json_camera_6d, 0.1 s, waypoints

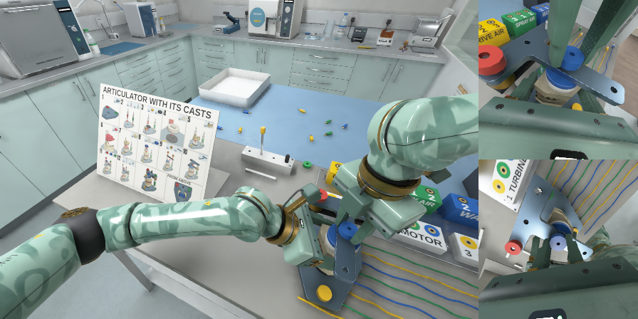R 202 126 374, -1 75 66, 39 61 -69, 29. L 192 171 418, 86 38 33, 0 67 -75, 77. Base. Head 0 42. Camera 513, 0 -74 -67
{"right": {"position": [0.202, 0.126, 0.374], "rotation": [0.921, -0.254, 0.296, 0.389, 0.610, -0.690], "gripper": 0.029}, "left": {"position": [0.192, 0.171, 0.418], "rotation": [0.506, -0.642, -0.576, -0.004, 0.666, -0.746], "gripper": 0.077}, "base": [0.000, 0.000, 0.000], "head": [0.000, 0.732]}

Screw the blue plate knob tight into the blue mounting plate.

{"right": {"position": [0.202, 0.126, 0.373], "rotation": [0.919, -0.258, 0.299, 0.394, 0.608, -0.689], "gripper": 0.039}, "left": {"position": [0.192, 0.171, 0.418], "rotation": [0.505, -0.641, -0.578, -0.008, 0.666, -0.746], "gripper": 0.067}, "base": [0.000, 0.000, 0.000], "head": [0.002, 0.734]}
